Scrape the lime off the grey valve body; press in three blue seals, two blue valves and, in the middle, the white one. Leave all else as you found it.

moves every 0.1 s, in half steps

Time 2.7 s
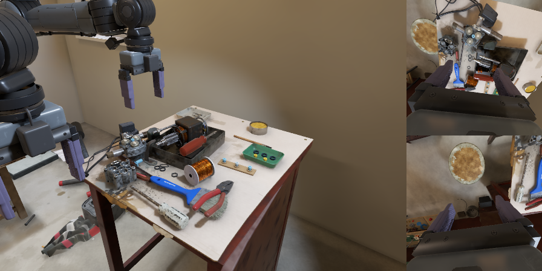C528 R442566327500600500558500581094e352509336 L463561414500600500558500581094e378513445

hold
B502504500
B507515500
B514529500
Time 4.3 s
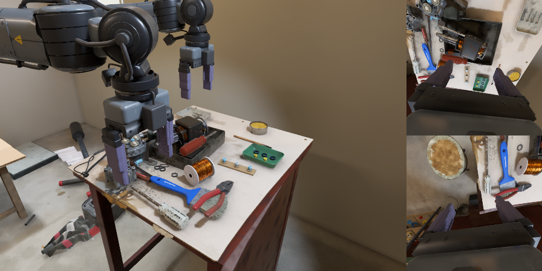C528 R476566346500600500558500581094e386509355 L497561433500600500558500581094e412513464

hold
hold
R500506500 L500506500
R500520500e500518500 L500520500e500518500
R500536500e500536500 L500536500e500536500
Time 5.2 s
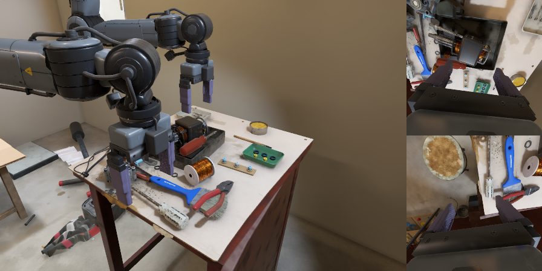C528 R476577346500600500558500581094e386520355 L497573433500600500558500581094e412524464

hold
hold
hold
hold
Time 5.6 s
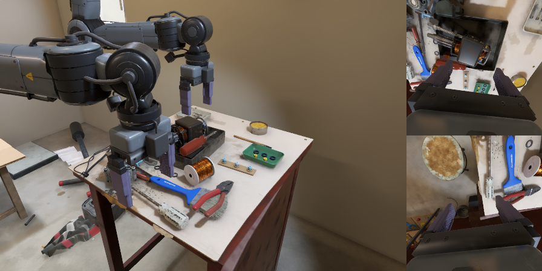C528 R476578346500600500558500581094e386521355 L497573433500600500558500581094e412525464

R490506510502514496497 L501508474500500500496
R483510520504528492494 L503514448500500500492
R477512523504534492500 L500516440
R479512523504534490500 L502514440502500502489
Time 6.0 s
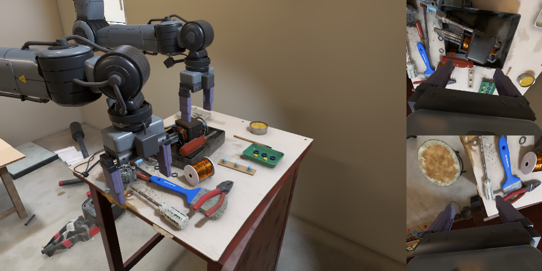C528 R473580349505600502571495570089e380523357 L497576424500600500558500581089e416526464

R481512523504532490497 L502514440
R481512523504532490495 L502516440500500502496
R479512523506532490500 L500516440
R477512523506532492497 L500514440500500500496
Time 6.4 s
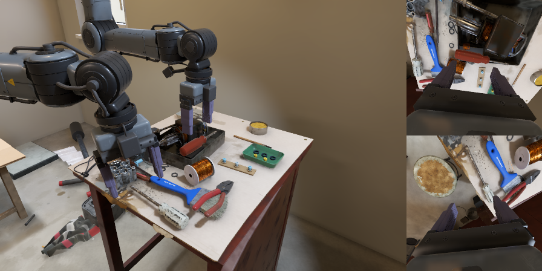C528 R468582354513599503586487549083e371525360 L497579411498600501558500581079e424527461

R479512523504534492500 L502516440
R481512521504534490497 L504516440500500500496
R479512521504532490500 L502514440
R477512521504532492497 L498514440500500502497
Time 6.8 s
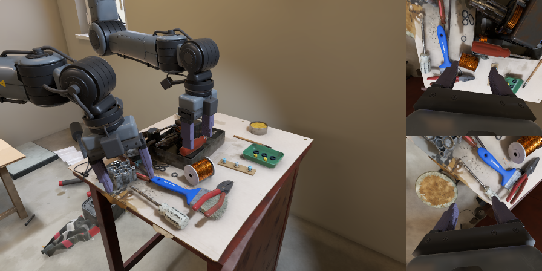C528 R464585359521598502595479525077e362526362 L498583397498600502558499581071e431527456

R477512523506532492500 L496516440
R477514523506532492495 L494518440500500502495
R475514527508532496500 L488518442502502504500
R471516527512532498495 L484518442504504504495
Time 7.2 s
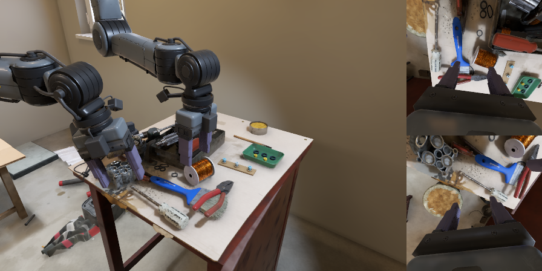C528 R458588364526597501597474500069e354526366 L496587384496600503559500581063e436526448

R471514529512532498500 L483518446504504506500
R469516531512532500496 L477520449506504510495
R471516531512532500500 L473520447506506510500
R473514529512532498495 L471518449506506510495
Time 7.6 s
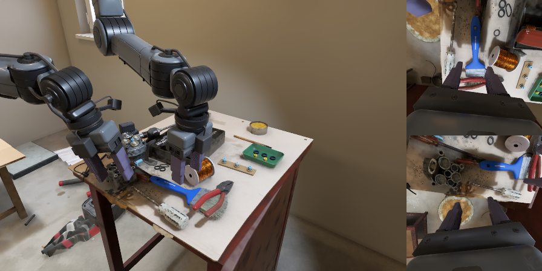C528 R452591371528596503593474473060e348525374 L491591372490599508562500579053e441523437

R471514527512534498500 L469520453508506510500
R469516529512532500495 L469520453508506510495
R473514527510528500500 L473518455506506510500
R479512523508526500500 L477514461506506508500
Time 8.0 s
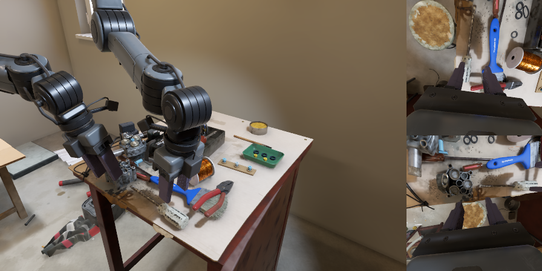C528 R445594377530595505583477450050e343522385 L485596362483597515565500576043e444518425

R484508514506518500500 L485510474504504506500
R492504508504510498500 L492506486
R496502504 L496502494
hold
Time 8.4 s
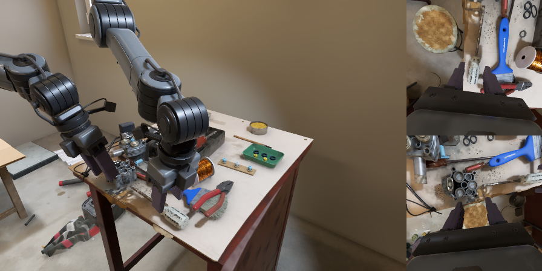C528 R443596379531595505578478441050e341520389 L482597358481597517567500575043e446515420

hold
hold
L504514500500498500500
L510528498500496500496
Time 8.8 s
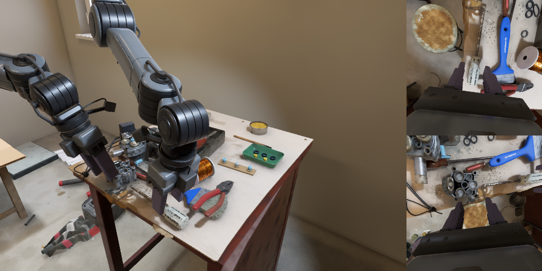C528 R443596379531595505578478441050e341520389 L483600358481597517566500575043e446515419

L512532496500496500500
L512530496500496500500
L506528498
L502524500
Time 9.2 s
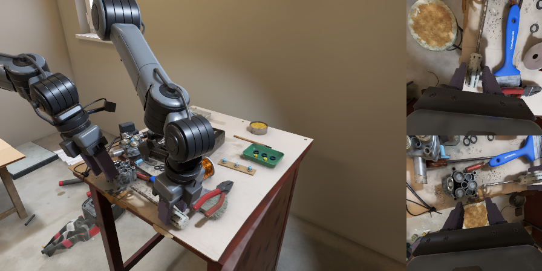C528 R443596379531595505578478441050e341520389 L484606357480596517564500577039e451510414

L500518500
L502510500
hold
hold
L500500500500500500461
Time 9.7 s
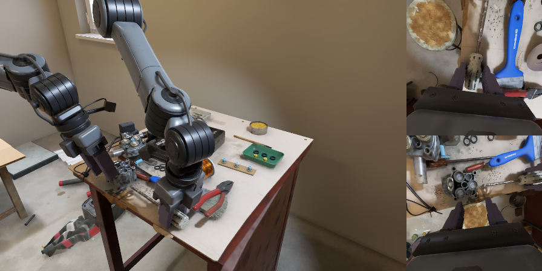C528 R443596379531595505578478441050e341520389 L485608357480597517564500577039e452509413

hold
hold
hold
hold
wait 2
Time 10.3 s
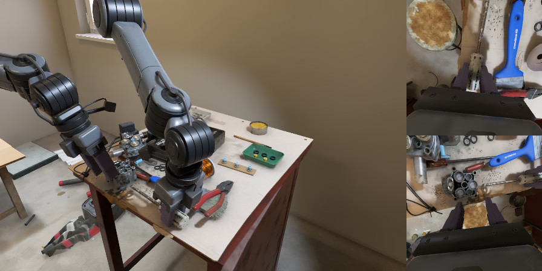C528 R443596379531595505578478441050e341520389 L485608357480597517564500577028e452509413

hold
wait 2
L498484498494500494500
L496470498490500488500
Re493510466 L492478502
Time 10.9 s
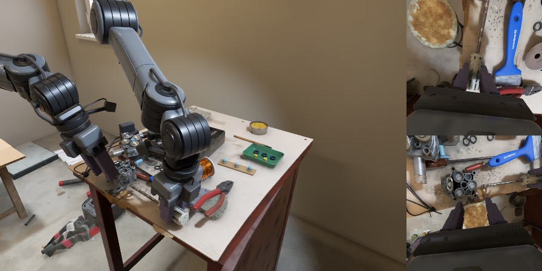C528 R443596379531595505578478441050e341520389 L484605357484598513564500577028e447514419

Re486520432
Re488520424 L504496494
Re492514428
Re496510430
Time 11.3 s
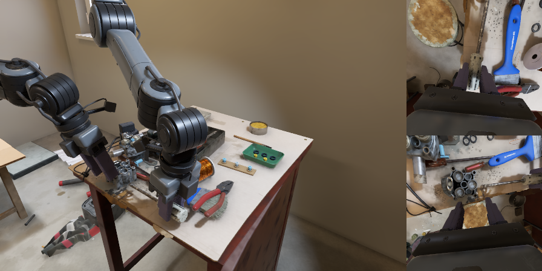C528 R443596379531595505578478441050e338524373 L484604357485598512564500577028e446515420

Re500510432
Re504508434
Re508504436
R506498502508500498500e503500468 L500486502496500494500
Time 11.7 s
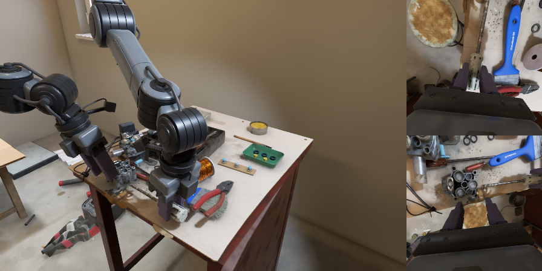C528 R443596379531595505578478441050e339525358 L484604357485598512564500577028e446515420

R514496504520500495500 L498460502490500486500
R516494508528500491500 L500448516488494482500
R516496508532500491500 L517458534490480484500
R518496504532500491500 L531470545492468488500
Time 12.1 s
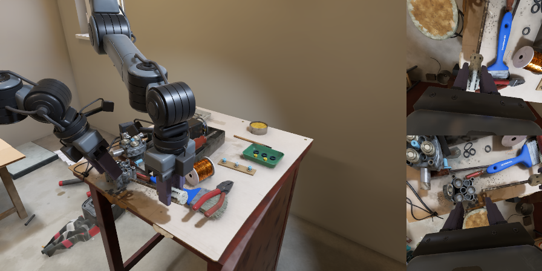C528 R446595380536591522577485438050e339524370 L485595360496600504559499581028e439522433

R520494503530500489500e536494559 L537474549494464490500
R518494504530498489500e543498533 L529482551496466492500
R516496504530498491500e550502513 L519492552498466496500
R518498506530500491500e550504501 L515498552500464498500
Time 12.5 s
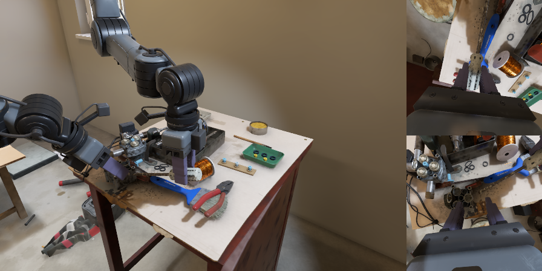C528 R450594381542580542576494435050e348524379 L492590372501600499535500594028e436525443

R518500508528500491500 L509502554500464500500
R514506508522500493500 L503504554500466500500
R510516506 L499504550502468500500
R504522504 L497502538502474500500
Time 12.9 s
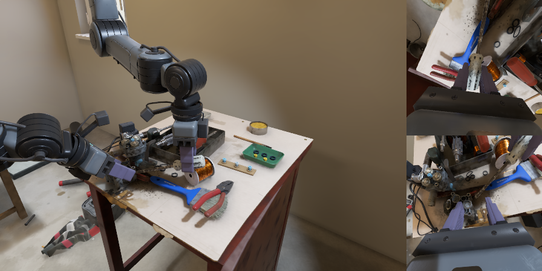C528 R453595382546571553576500435050e355525377 L493591383502600500509500600028e433526449

R502520502 L499502524500484500500
R500516500 L500502512500492500500
R498516500
hold
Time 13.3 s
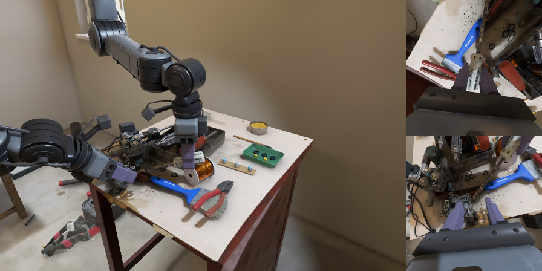C528 R454597383546570554576501435050e356525377 L493592386502600500501500600028e432526451

R498514500498500500500 L500498500
hold
R498514500
L496498502
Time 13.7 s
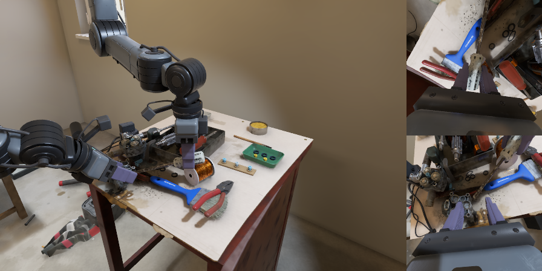C528 R454597383546570555576502435050e357525376 L493591386502600500501500600028e432526451

L486498502500498500500
L480498501
L484498500
L492498504
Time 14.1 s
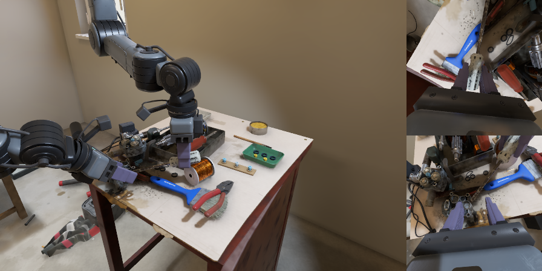C528 R454597383545570555576502435051e357525376 L490591387503600500500500600028e431526453

L492500514
L492500518
hold
L492502500
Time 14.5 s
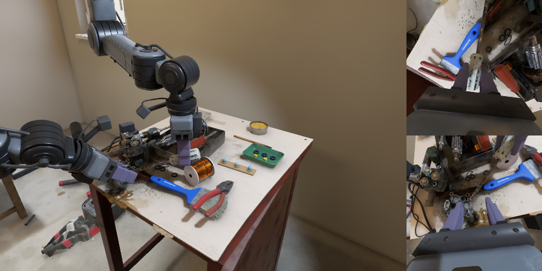C528 R454597383545570555576502435051e357525376 L490591388503600499498501600028e429527455

L492502486
L493502480
L492502484
L492500500
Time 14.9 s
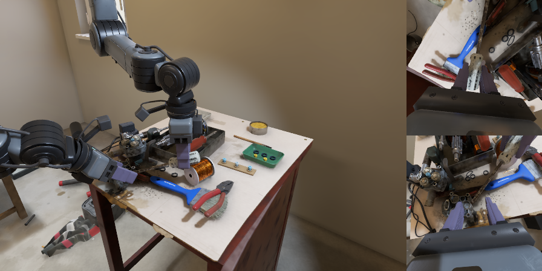C528 R454597383545570555576502435051e357525376 L490591385503600500500500600028e431526453

L495500520
L495502528
L493502520
L492502500
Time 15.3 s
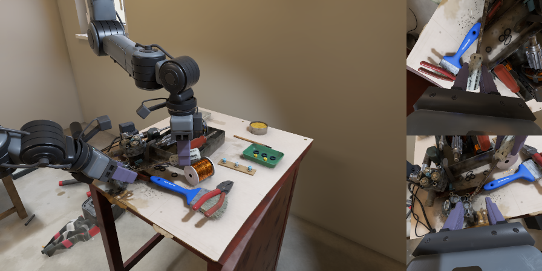C528 R454597383545570555576502435051e357525376 L490591389503600499498501600028e429527455

L494502484
L493502478
hold
L494500502
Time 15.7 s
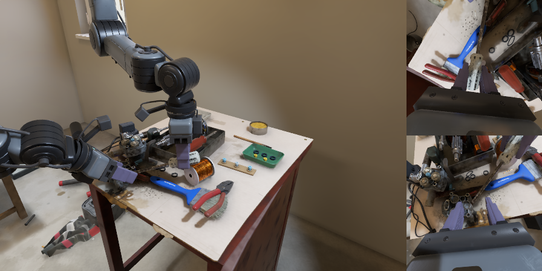C528 R454597383545570555576502435051e357525376 L490591385503600500500500600028e431526453

L495500520
L495500526
L492502518
L492502500
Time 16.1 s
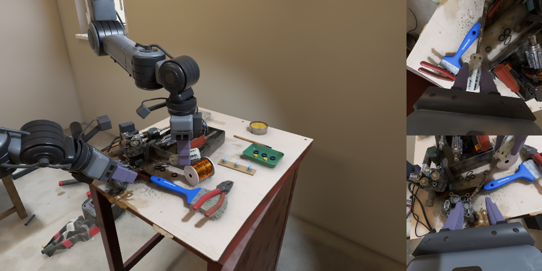C528 R454597383545570555576502435051e357525376 L490591389503600499498501600028e429527455

L494502484
L493502478
hold
L494500502
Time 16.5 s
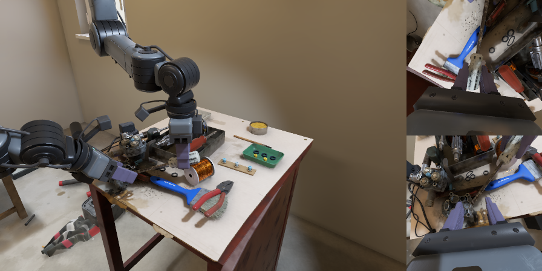C528 R454597383545570555576502435050e357525376 L490591385503600500500500600028e431526453

L495500520
L495502526
hold
L492502500
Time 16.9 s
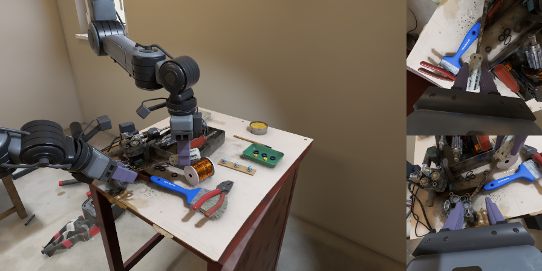C528 R454597383545570555576502435051e357525376 L490591389503600499498501600028e429527455

L494502484
L493502478
L492500484
L496500498
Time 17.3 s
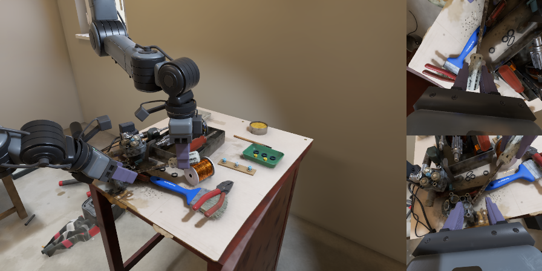C528 R454597383545570555576502435051e357525376 L490591385503600500500500600028e431526453

L504500506
L510500508
L512500506
L508500502
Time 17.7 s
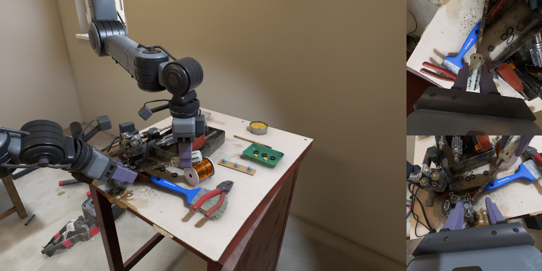C528 R454597383546570555576502435050e357525376 L491591387501600500500500600028e431526452

hold
hold
hold
L494502504500498500500
L488504506500496500500
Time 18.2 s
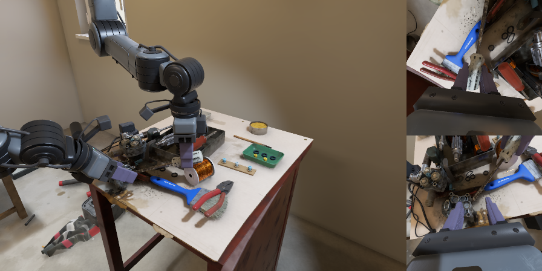C528 R454597383546570555576502435051e357525376 L491591387502600500499500600028e431526452

L488502504
L492500502
L494500510
L492500518
